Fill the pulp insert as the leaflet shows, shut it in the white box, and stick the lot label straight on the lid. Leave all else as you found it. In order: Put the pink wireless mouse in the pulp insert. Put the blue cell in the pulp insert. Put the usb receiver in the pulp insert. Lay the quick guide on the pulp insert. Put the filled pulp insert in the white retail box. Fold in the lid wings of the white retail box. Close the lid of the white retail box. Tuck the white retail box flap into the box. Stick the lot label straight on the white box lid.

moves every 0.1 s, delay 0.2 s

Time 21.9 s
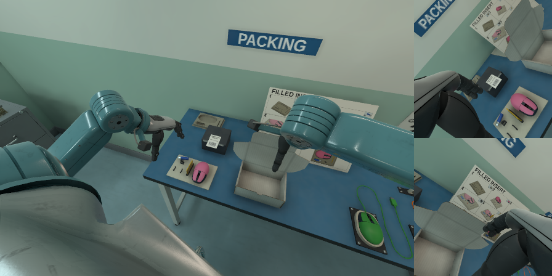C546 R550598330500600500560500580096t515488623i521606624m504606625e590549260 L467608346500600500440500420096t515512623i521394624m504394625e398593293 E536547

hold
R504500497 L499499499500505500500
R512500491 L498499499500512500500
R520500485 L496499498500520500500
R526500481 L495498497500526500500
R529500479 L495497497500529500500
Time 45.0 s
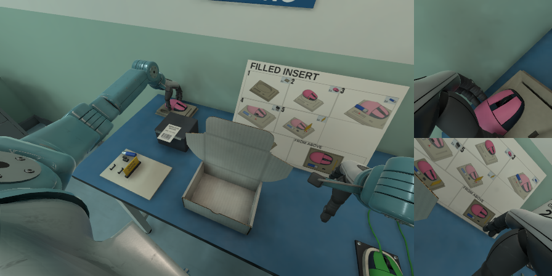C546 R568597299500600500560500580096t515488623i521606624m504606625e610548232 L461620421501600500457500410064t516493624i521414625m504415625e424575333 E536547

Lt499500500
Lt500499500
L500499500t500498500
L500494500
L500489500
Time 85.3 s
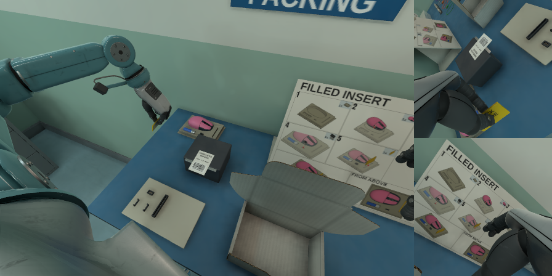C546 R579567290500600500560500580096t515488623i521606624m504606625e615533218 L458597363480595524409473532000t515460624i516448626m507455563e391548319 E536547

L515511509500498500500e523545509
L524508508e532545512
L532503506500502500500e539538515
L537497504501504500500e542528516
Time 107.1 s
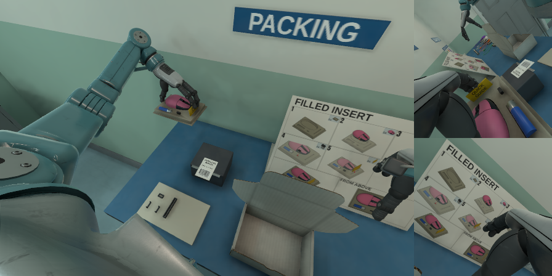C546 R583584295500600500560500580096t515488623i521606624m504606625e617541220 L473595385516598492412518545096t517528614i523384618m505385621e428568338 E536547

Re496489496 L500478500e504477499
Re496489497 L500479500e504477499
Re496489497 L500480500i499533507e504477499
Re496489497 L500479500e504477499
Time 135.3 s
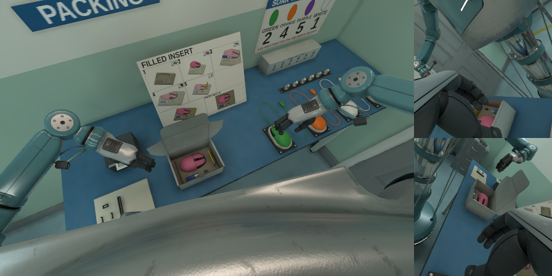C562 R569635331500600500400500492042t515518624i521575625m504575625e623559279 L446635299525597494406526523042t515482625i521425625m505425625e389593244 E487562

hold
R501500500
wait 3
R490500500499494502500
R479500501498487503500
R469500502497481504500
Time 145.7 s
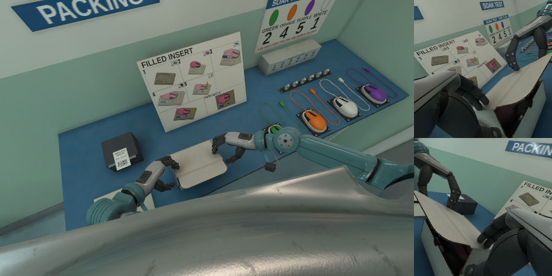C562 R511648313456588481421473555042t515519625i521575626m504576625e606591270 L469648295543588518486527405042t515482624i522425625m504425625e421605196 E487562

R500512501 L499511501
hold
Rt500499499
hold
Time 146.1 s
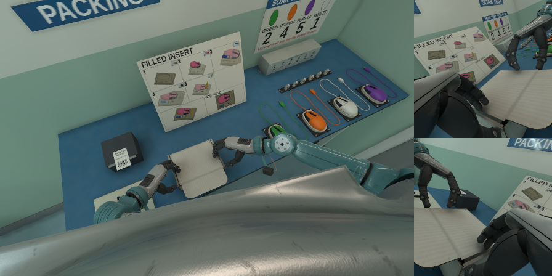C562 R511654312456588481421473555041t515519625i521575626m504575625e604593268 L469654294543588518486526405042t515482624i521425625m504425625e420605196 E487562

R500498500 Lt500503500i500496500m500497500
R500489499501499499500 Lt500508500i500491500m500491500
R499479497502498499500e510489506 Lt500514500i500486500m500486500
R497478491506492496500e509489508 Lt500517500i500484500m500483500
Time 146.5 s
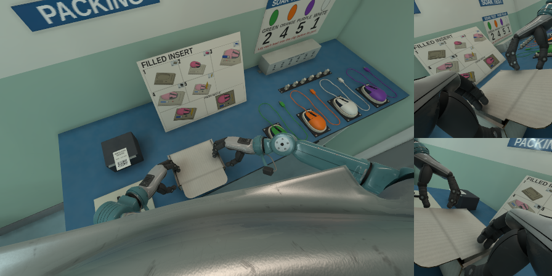C562 R511653312457588481421473555042t515518624i521575626m504575625e604593268 L469654294543588518486526405045t515483624i521423625m504423625e420605196 E487562

R495483484511485492500 Lt500514500i500486500m500484500
R494488479513481490500 Lm500488499
R494490478514480489500 Lt500504500m500492499
R495492478515480490500 Lm500497500
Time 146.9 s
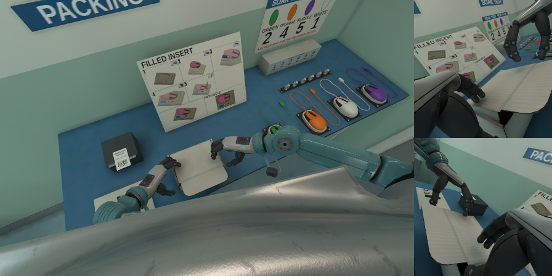C562 R510645307467593486412475539042t515518624i521575626m504575625e607589271 L469654294543588518486526405083t515502624i521404625m504403625e420605196 E487562

R495495478515480491500 Lm500502500
R495499477516480493500 Lm500504501
R495502477516480494500 Lm500504500
R495505477516481495500 Lm500504500
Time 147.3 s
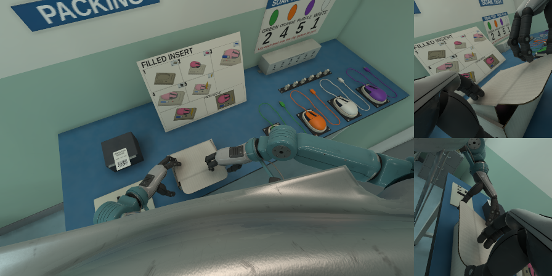C562 R508643299484599501402484506042t515518624i521575626m504575625e606589273 L469654294543588518486526405088t515504624i521402625m504399625e420605196 E487562

R495508477517481496500t500501501 L500499500
R496510477516481496500 L500490500
R497512480514483497500i500501500 L501479503498501502500
R499516487509489498500 L504473512491503507500m500499500
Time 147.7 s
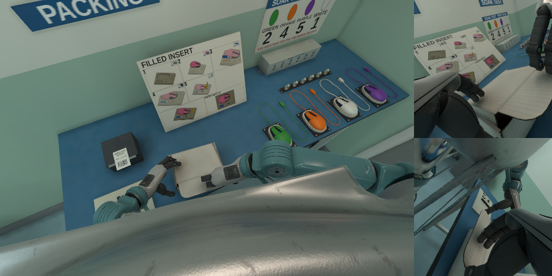C562 R506645290488597522403493475042t515518624i521575626m504575625e604591272 L469653294543588518486526405086t515504624i521402625m504403625e420605196 E487562

R500520493504495499500 L506474521484505512500
R500520498 L508482529480505515500e513520569
R500519500 L509490535478506516500e502513588
R500518501500500500500 L509496537478506517500e498501596
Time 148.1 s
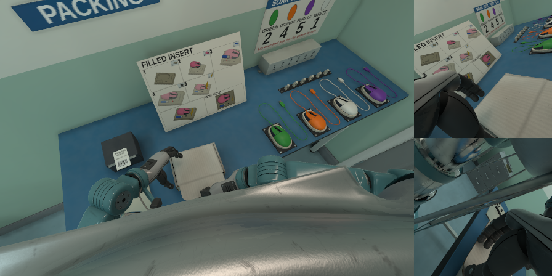C562 R506653285486594531408500461042t515519625i521575626m504575625e603594270 L471643300532595502479509403087t515504624i521402625m504403625e425609205 E487562

R499517502t500500499 L508501537478506517500e499489595
R499516503 L509506535478506517500e504479588
R499515504 L508511532479506517500e510472578
R499513504 L507518524482505515500e515472560
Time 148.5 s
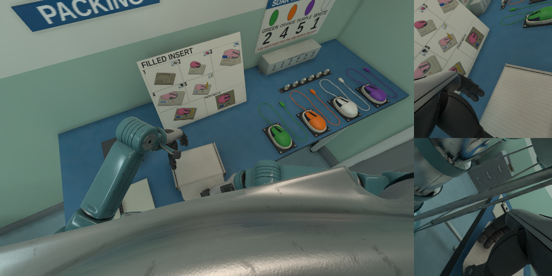C562 R505661286487594531408500461043t515518624i521576626m504575625e601596269 L474643316503593465473467410087t515504624i521402625m504402625e427608252 E487562

R499512502 L505523514485504512500
R500512500 L505520502491503507500
R501512499 L505514494497501503500
R500507499 L503508494
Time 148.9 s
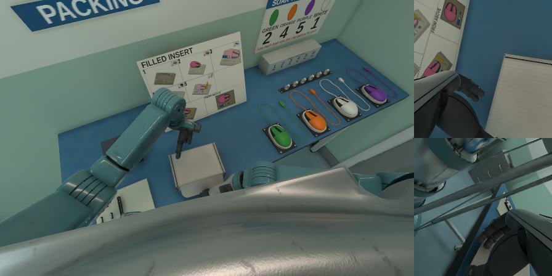C562 R505665286486594531408499461042t515518624i521576626m504575625e599596270 L476650321485582445476443421087t515504624i521402625m504402625e433599270 E487562

Rm500501501
hold
hold
Rm500502501
hold
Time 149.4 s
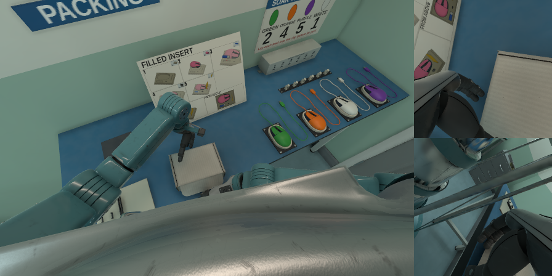C562 R505668286486594531408499461042t515518624i521576626m504574625e599597269 L477653320484582445477443422087t515504624i521402625m504402625e435600270 E487562

R500501501 L499500500
Rm499502500
L499500500
Rm499502500
hold
Rm500502501
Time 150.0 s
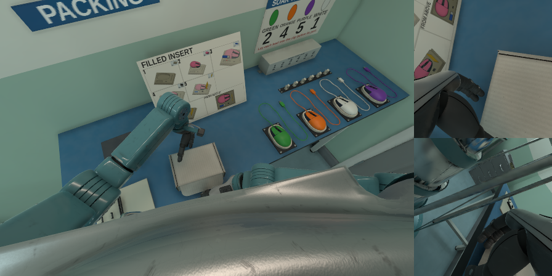C562 R505668286486594531408499461042t515518624i521576626m504575625e599597269 L477653320484582445477443421087t515504624i521402625m504402625e435600270 E487562

hold
Li501501500
Rm500499500
hold
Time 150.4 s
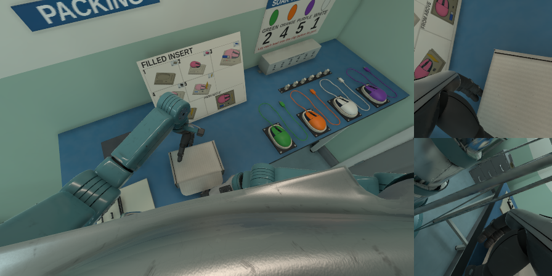C562 R505668286486594531408499461043t515518624i521576626m504577626e599597269 L477653320484582445477443421087t515504624i521402625m504402625e435600270 E487562

R499496500500502500500 L502500502500505500500
R499489501500504500500 L504500505500511500500
R498484503500505500500m500499500 L504500505500511500500i500501500e500492510
R497483504500506500500m500499499
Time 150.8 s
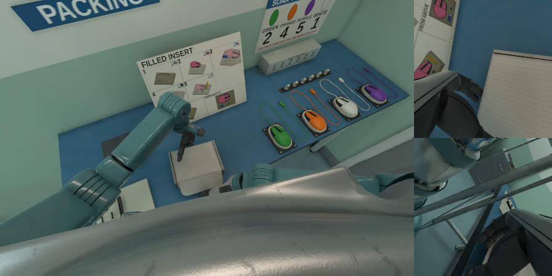C562 R505666286487594531407499463043t515519624i521576626m504576626e599597269 L477653320481582446473443423087t515504624i521402625m504402625e435599270 E487562

R495483505501506500500m500499499 Li501502501
R494484505501506500500 Li501502501
R494486506500504500500 Li501503501
R494489508
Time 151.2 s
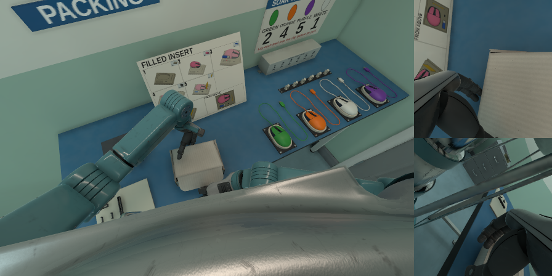C562 R504659288490594533404500470042t515519624i521576626m505575625e599598266 L478653322477582448467443425087t515504624i521401625m504402625e435597273 E487562

R493492510
R493494511m499501501 Li501503501
R494497511
R495500511 L501502499i501503500e498498503
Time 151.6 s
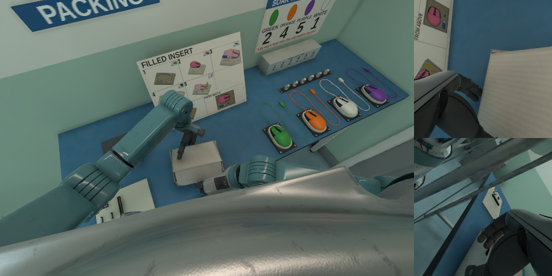C562 R501655292490594533404499473042t515519624i521576626m504575625e597599268 L478653322477582448467443425087t515504624i521402626m504402625e435597273 E487562

R496501509 L501503499e497497503
R497500507m499501500 L500504499e499499501
R498499504 L499506499t502497500
Rm499501500 L499509499
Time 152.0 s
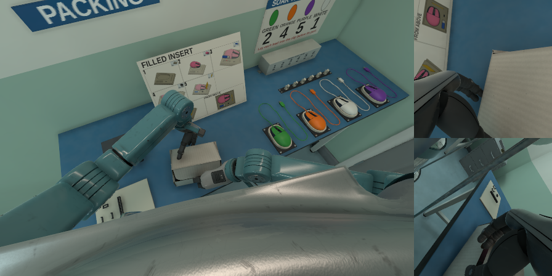C562 R500655295491594533404500473042t515519624i521576626m504575626e595599270 L478653322477582447467443425088t514506624i521404625m504402625e435597273 E487562

R500498499 L500511498t503494501i501500500
R500497497 L500512498t502493501i500499500
R502496493 L500510499t501495501
R502493490 L500508499t501495501
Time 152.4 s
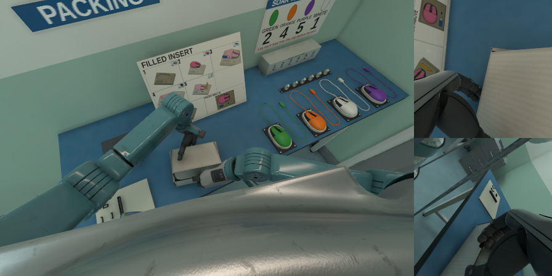C562 R499655295490594533404500473042t515519624i521576626m504576626e595599271 L478656322477582447467442425087t515505624i522404625m504402625e435597273 E487562

R501489493m501499500 L500507500e497498503
R499485499 L500507500t500497501e496497505
R497486509 L499506500e498498503
R495490518 L499505500e500500501
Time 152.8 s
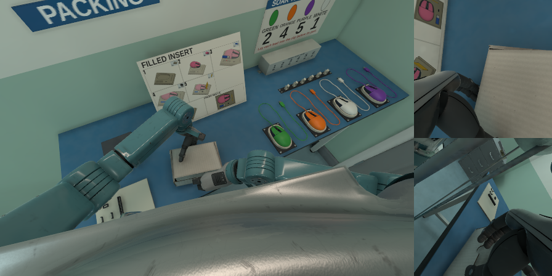C562 R500651293490594533404499473042t515519624i521576626m504576626e596599270 L478659322477582447467443425085t516503624i521402625m504402625e435597274 E487562

R494497521 L499501501i500501501
R494505519 L499495503
R496510513 L498485505t499498501
R498513506 L498474505t499501500
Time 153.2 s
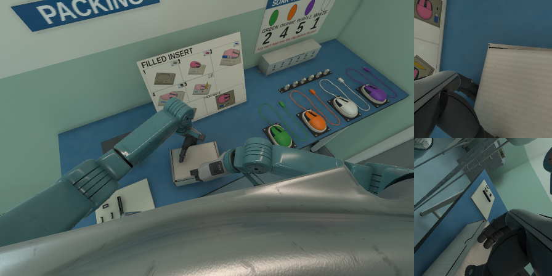C562 R497648301490594533404500473042t515519624i521576626m504575626e593599275 L478660322477582447467443425084t516502625i521403626m504402625e435596274 E487562

R500513501 L499466504t499502499i500500499
R500512500 L500462502t500502499
R500508500 L500462501e491490510
R500504500 L500467500t500501500i500499500e488485514
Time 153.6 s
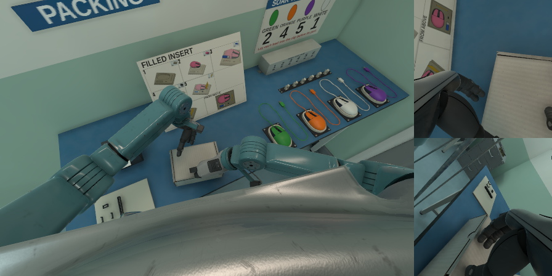C562 R497653302490594533404500473042t515519624i521576626m504575626e592599276 L477649323477582448467443425084t515502625i521404626m504402625e433594276 E487562

R500497500i500499500 L500475500e488485513
R500489500 L500483500e493488510
R501478497 L500490500e496493505
R502468493
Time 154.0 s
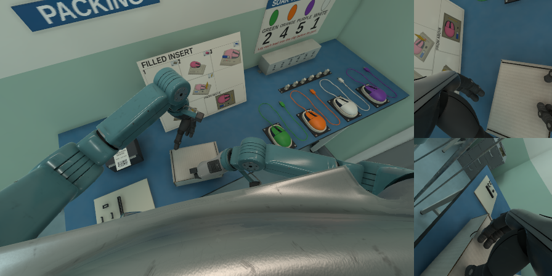C562 R497653302490594533404499473042t515519624i521575626m504575626e592599275 L477636323477582448467443425086t515504624i521403625m504402625e428589281 E487562

R502473493
R501488497
hold
hold
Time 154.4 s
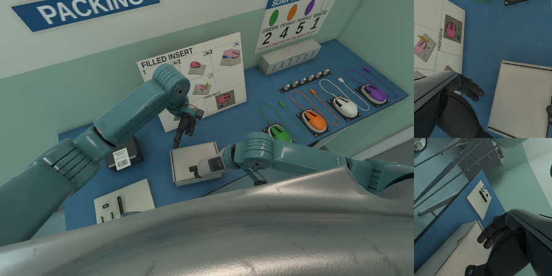C562 R497642300490594533404499473042t515519624i521575626m504575626e594598276 L477634324477582448467443425086t515504624i521403625m504402625e427588282 E487562

R500500500
hold
Li500499500m500502500
Lt500503500i498497500m500516498
Lt500506499i496494499m500543480
Lt500507499i495494499m501547462
Lt500506499i496496499m502533458
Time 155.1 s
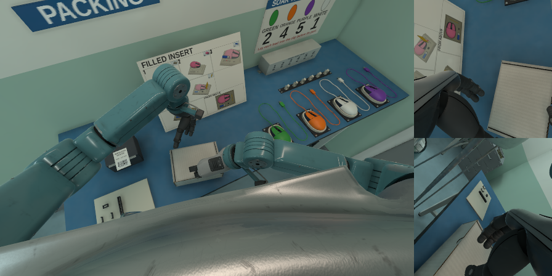C562 R497642300490594533404500473042t515519624i521575626m504575626e594598276 L477634323477582447467443425085t515504624i521401625m504407625e427588282 E487562

Li498498499
hold
Lm500501494
hold
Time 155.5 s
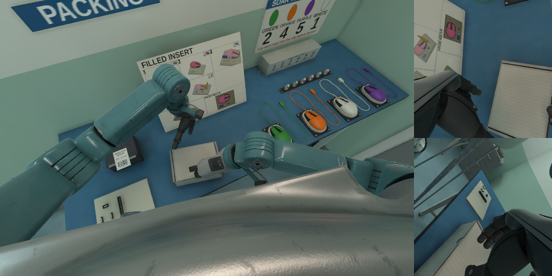C562 R497642300490594533404500473042t515519624i521575626m504575626e594598276 L477634323477582448467443425072t515512623i516395624m506456581e427588282 E487562

Lm500500497
hold
Ri500501500
Rt516507501i501510500m500505501
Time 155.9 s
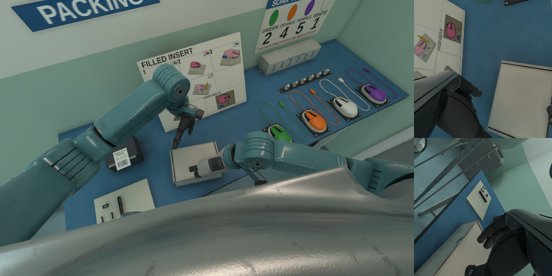C562 R497642300490594533404500473042t515519624i521575626m504575626e594598276 L477634323477582448467443425070t515512623i516398625m506457575e427588282 E487562

Rt540526494i502532495m500526503
Rt551547478i504554483m500549497
Rt536561461i504551476m500562481
Rt501563455i504535477m500546479
Rt485542469i502515487m500527481
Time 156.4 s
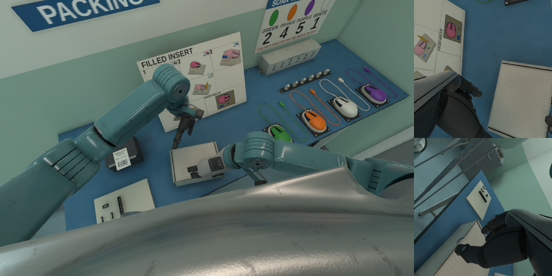C562 R497642300490594533404500473050t564551612i524619617m504614627e594598276 L477634323477582448467443425070t515512623i516398625m506457575e427588282 E487562

Rt488517488i501504496m500506495
Rt495500502i497491509m500495504
Rt498486510i491461526m499454520
Rt489472513i491430527m500411501
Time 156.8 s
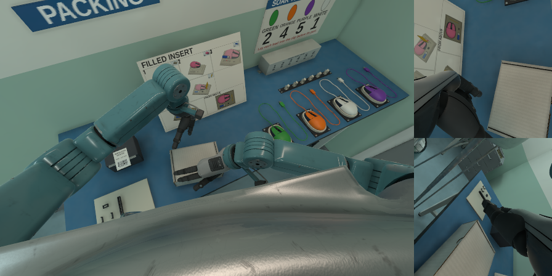C562 R497642300490594533404500473029t559602575i527642599m504649606e594598276 L477634323477582448467443425070t515512623i516398625m506457575e427588282 E487562

Rt477460507i495423515m502411467
Rt469457496i499445500m503445452
Rm502483468
Rt488484496
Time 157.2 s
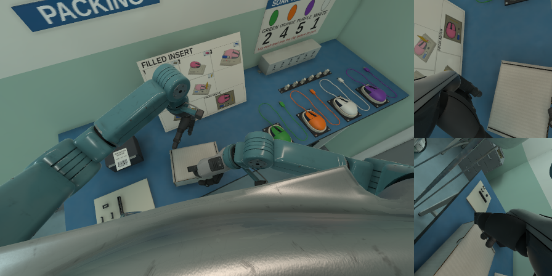C562 R497642300490594533404500473000t546576588i517576629m504561610e594598276 L477634323477582448467443425070t515512623i516398625m506457575e427588282 E487562

Rt492494497m500499494
Rt496499497
Rm500500497
Rt499500498
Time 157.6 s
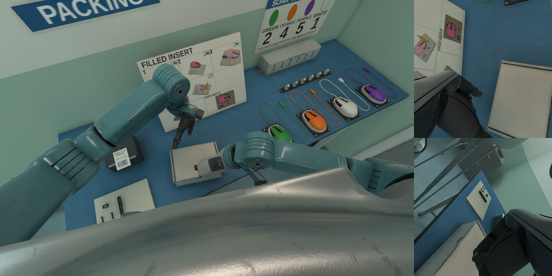C562 R497642300490594533404500473000t524544583i517548624m506544577e594598276 L477634323477582448467443425070t515512623i516398625m506457575e427588282 E487562

Ri500502501 B499499501
Rt499501499i500502501 B492499509
Rt499501499 B478499525
R500499498 B463497542
B453496552
